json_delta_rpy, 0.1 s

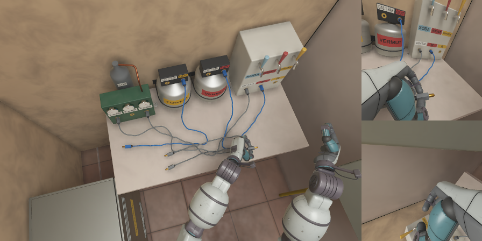R 697 -123 359, 95 19 25, 31 -61 -73, 17, tips 24 32 133, 25 85 136, 9 54 93. L 649 102 73, 16 -68 -71, -96 -27 4, 3, tips 24 -40 133, 28 -72 135, 9 -55 84. Base. Camera 311 420 1243, 36 3 -93, 9 -100 0

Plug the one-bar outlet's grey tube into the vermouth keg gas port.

{"left": {"position": {"x": 4.4, "y": 11.5, "z": 10.9}, "rotation": {"roll": -0.7, "pitch": 0.8, "yaw": 3.8}, "grip": 0.00}}
